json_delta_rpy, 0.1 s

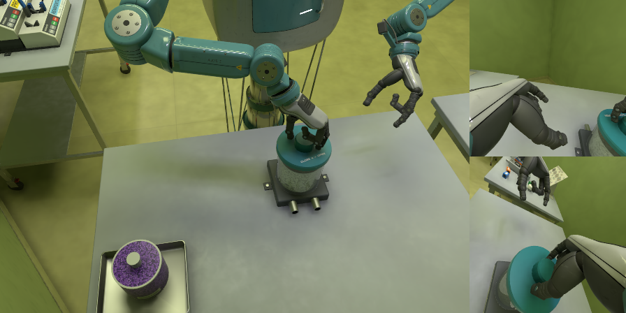R 460 -82 182, -1 -1 -100, 70 71 -1, 36, tips 16 12 125, 16 81 126, 6 43 73. L 461 116 215, 23 -67 -71, -95 -32 0, 50, tips 15 -2 124, 15 -91 125, 7 -44 74. Base. Camera 915 -379 810, -58 16 -80, 29 96 -3

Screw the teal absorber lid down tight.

{"right": {"position": {"x": 0.3, "y": 0.7, "z": 0.3}, "rotation": {"roll": 0.0, "pitch": -0.4, "yaw": 8.7}}}
